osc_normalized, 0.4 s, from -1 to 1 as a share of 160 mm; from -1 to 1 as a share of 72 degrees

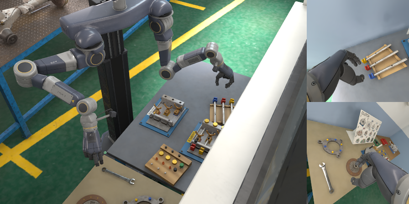R 421 -420 222, 0 0 -100, 88 -47 0, 44, tips 16 17 124, 24 76 125, 6 76 126, -10 41 66, -21 39 60. L 402 397 165, -9 -9 -99, -70 -70 13, 36, tips 15 -20 124, 24 -70 125, 6 -72 125, -10 -40 66, -22 -39 60. Base. Camera 1199 -712 1358, -56 43 -71, 62 78 -2

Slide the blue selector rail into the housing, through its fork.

[0.000, -0.002, -0.001, 0.000, 0.000, 0.000, 0.08, 0.000, 0.000, 0.000, 0.000, 0.000, 0.000, 0.000, 0.000, 0.000, 0.000, 0.000, 0.000, 0.000, 0.000, 0.000, 0.107, -0.313, -0.397, -0.028, 0.034, -0.017, 0.51, 0.000, -0.035, -0.006, 0.000, 0.040, -0.006, 0.000, 0.013, -0.006, 0.000, 0.000, 0.000, 0.005, 0.000, -0.006, 0.000, 0.000, 0.000]
